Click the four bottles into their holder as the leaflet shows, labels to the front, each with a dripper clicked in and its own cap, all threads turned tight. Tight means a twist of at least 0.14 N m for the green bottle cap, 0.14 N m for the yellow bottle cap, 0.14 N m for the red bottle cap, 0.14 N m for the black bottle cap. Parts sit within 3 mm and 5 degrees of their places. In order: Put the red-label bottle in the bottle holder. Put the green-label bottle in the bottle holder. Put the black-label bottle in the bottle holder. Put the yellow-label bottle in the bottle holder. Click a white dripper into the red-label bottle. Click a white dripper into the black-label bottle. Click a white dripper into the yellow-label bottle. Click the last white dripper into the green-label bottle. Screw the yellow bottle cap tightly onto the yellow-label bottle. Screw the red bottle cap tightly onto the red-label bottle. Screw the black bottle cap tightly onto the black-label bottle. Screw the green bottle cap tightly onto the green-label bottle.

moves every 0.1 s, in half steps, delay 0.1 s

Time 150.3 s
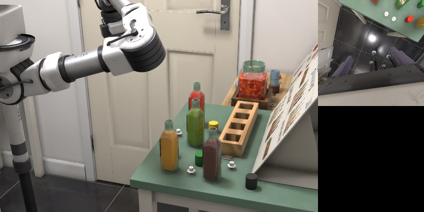C524 R466622602513599504530500405110e486586518

hold
B500502500
B499506500
B499512500
B498519500
B497525500
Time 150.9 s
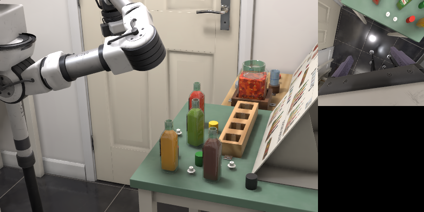C524 R466622606513599504530500405110e486586520

B497531500
B496535499
B496538499
B496541499
B496543500
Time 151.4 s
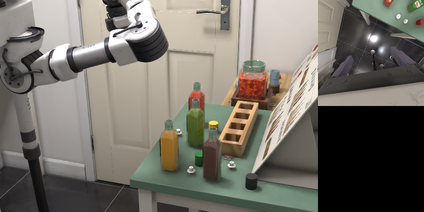C524 R468622623513599504530500405110e488586536

B495544500
B495543500
B495541499
B496539499
B496536500
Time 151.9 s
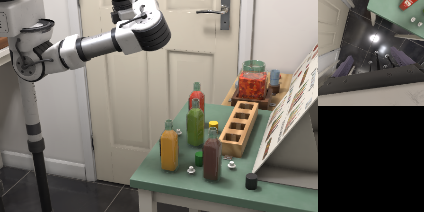C524 R470622645513599504530500405110e490586558

B497533500
B497528500
B498522500
B498516500
B499509500
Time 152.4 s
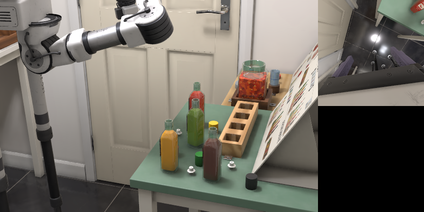C524 R472622659513599504530500405110e492586574

hold
hold
R510500489501510494500e489476482
R523502479504520488500e476456460
R545504456504526484500e469466437
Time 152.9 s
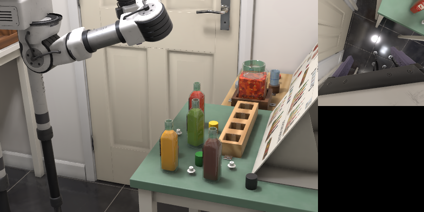C524 R474622659516599504526500403110e492584575

R565508433502528484500
R579512421502530484500
R581512417502530484460
R582512415500530484460
R580512413498530484460e464514430
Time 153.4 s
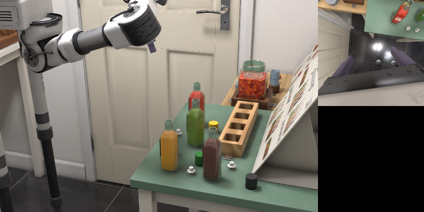C524 R491625642530595501500501400110e483581555

R580514413496530483500e465514438
R580512415497530481469e464512444
R582510413497530481500
R580508413495528483500
R580512413494528485500
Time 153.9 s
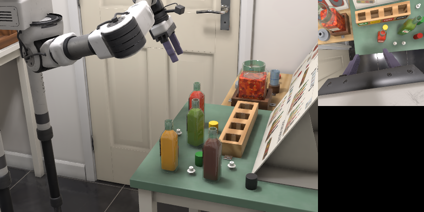C524 R512628619542590489474501403068e474585539

R575516418495530483500
R559526434494528485500
R540532453492524487500
R522528477494518489500
R509518493497510493500
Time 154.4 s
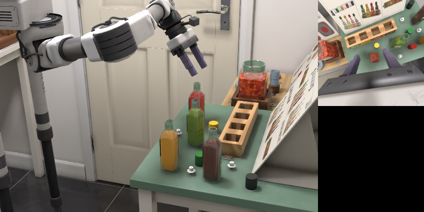C524 R527634602549583473452500412068e469586533

R502510500
hold
hold
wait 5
R500500502
hold
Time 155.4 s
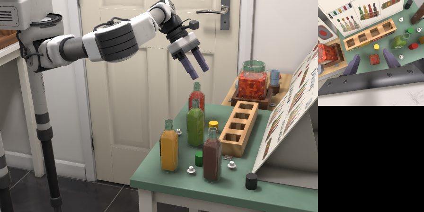C524 R527636602549582472450500414068e470586534

hold
hold
R500512500
R498530500500502500500
R496554501
R491574503
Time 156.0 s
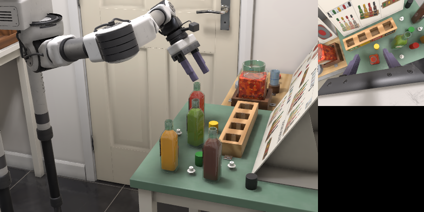C524 R527638602549582471449500414068e470587534

R494584501
R498584502
R500570500
R500554500500500500460
R500532500500500500460
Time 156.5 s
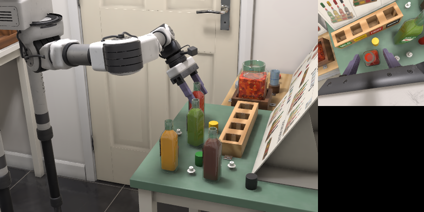C524 R526658603549582471449500414068e473596534

R500518500500500500460
hold
R500502500500500500460
R500500500500500500460
R500500500500500500490
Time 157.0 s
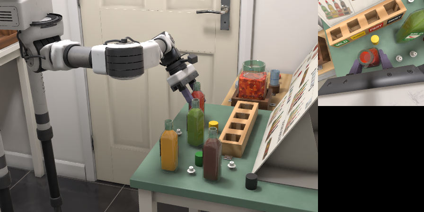C524 R526663603549582471449500414044e474599534

R500500500500500500490
R500500500500500500490
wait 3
R500484500
R503466496500498500500
R512446486500496500500
R520438475500492500500
R537442459500490500500
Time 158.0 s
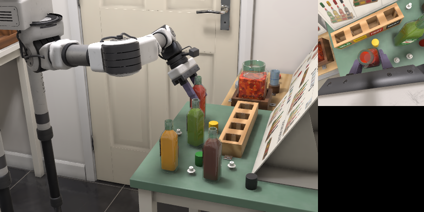C524 R528655601549582472451500413044e472596533

R553456447500490500500
R568470440498490500500
R578480439498488498500
R580484439500488498500
R576488443500490500500
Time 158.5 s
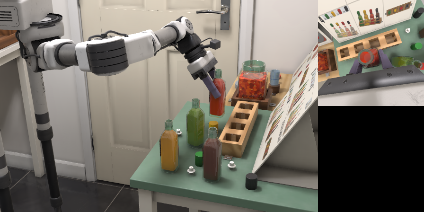C524 R544647587552582477459500409044e464592526

R560500455500490500500
R543512468500492498500
R525516484500494498500
R511510494
R502504500
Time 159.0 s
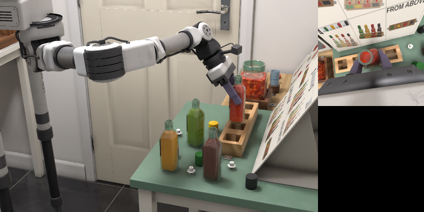C524 R556648578553582481466500406044e462596524

hold
R500500502
hold
hold
hold
R500504500
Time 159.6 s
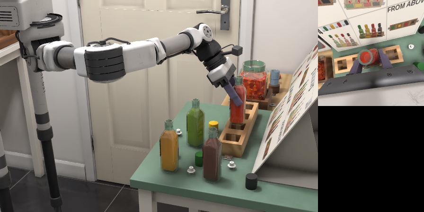C524 R556649578553582481466500406044e463596524

R500516500
R500530500
R500540500
R500546502
R498548502
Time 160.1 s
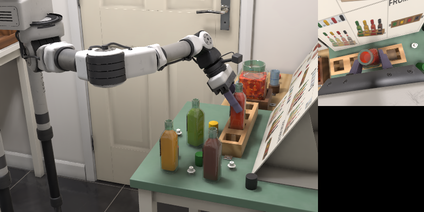C524 R556656578553582481466500406044e463599524

R498546500
R498540500500500500500
R498538502
R498536502
R498532502
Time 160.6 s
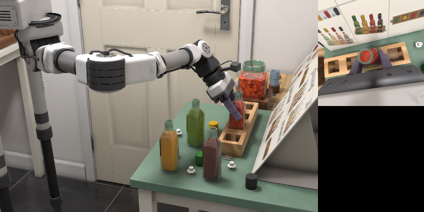C524 R556661578555581480466500406044e464603524

R498528502
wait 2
R500520502
R500510502
R500502502
R500494502
hold
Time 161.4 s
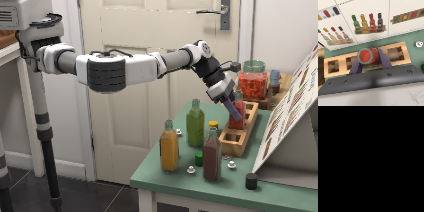C524 R556661578555581481466500406044e463603524

R500492502
hold
hold
R500496502500502502514
R500500502
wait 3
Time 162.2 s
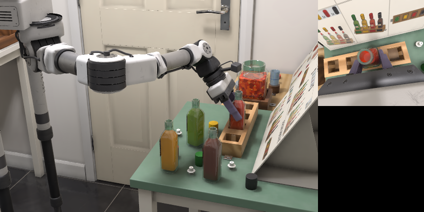C524 R556661578554582481466500406044e463603524

hold
hold
hold
hold
R491488503
R481472505500504500500
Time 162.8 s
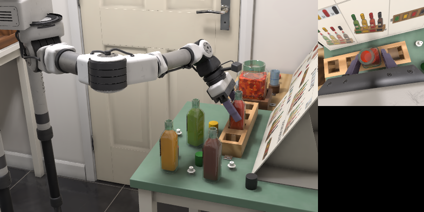C524 R556661578553582480466500406058e464603524

R464448511500508500500
R450434512500512500500
R439430505500516500500
R431436491502518502510
R423442474502518502500
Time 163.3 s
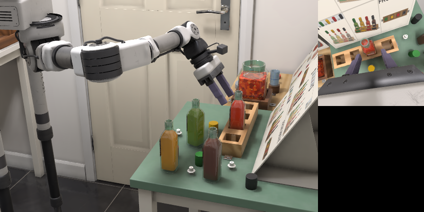C524 R544647580551582475457500410058e461595523

R421448462500520502500
R426456456500518502500
R435468460500516502500
R452490468500514500500
R470512481500512500500
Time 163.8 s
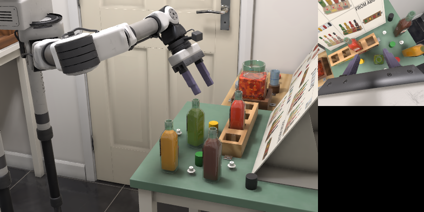C524 R526635571547583468444500417068e448588517

R485520490500508502500
R495516495500504502500
R498510500
hold
hold
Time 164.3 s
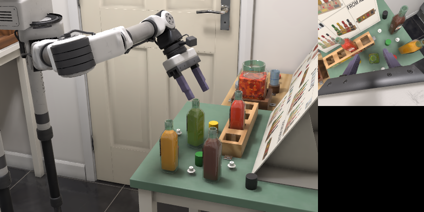C524 R523639569545583466440500420068e445588515

hold
hold
R500516498500506500500
R498538498500510500500
R498568498502512498500
R496586497502514498500
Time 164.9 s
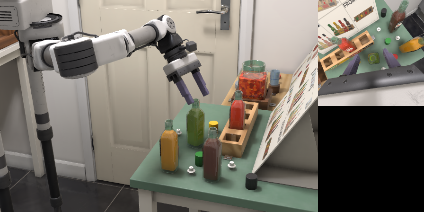C524 R523644569543583464436500423068e447590516

R498588498
R500574500500504500460
R500550500500500500460
R498526500500500500460
R500510500
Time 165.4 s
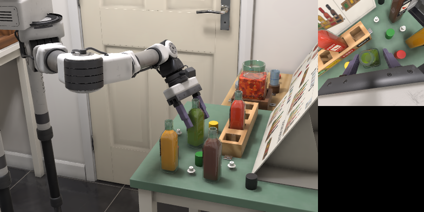C524 R522662569542583463432501426068e450599516

hold
R500500500500500500460
R500500500500500500460
R500500500500500500490
R500500500500500500490
R500500500500500500490
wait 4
R503480505500496500500
